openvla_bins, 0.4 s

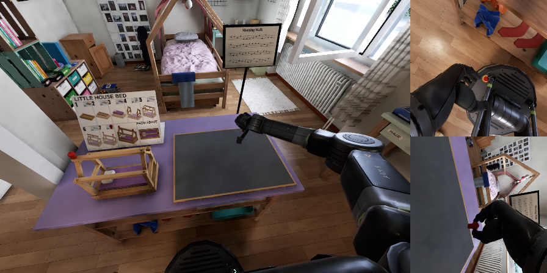R 219 -50 849, 38 28 88, -63 -62 47, 21, tips 14 30 124, 22 60 127, 4 73 125, -12 74 121, -28 75 109. L -267 669 644, 76 42 50, 62 -24 -75, 60, tips 15 -9 124, 21 -84 126, 4 -84 125, -12 -85 122, -28 -87 109. Base. Head -8 46. Camera 1438, 0 -69 -73

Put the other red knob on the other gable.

69 131 82 127 111 110 16 128 128 128 128 128 128 128 128 128 128 128 128 128 128 128 128 128 128 128 128 128 160 128 128 128 128 128 128 128 128 128 128 128 128 128 128 128 128 128 128 128 128
